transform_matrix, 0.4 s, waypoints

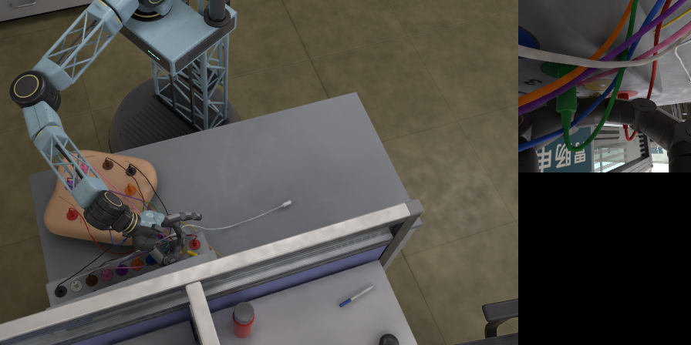R 548 650 120, -42 59 -69, -86 -50 8, 0, tips 0 -10 157, 30 101 174, 0 6 159, -30 96 176. Base. Camera 952 1186 1811, -39 -28 -88, -67 74 6
matrix: 0.299 -0.859 -0.415 0.548 -0.629 -0.505 0.591 0.650 -0.717 0.084 -0.692 0.120; gripper: 0.000; thumb: 0.000 -0.010 0.157; index: 0.030 0.101 0.174; middle: 0.000 0.006 0.159; ring: -0.030 0.096 0.176
base: 0.000 0.000 0.000

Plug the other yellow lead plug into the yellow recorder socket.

matrix: 0.299 -0.859 -0.416 0.544 -0.629 -0.505 0.591 0.651 -0.718 0.085 -0.691 0.169; gripper: 0.017; thumb: 0.000 -0.022 0.158; index: 0.030 0.123 0.158; middle: 0.000 0.019 0.160; ring: -0.030 0.121 0.160
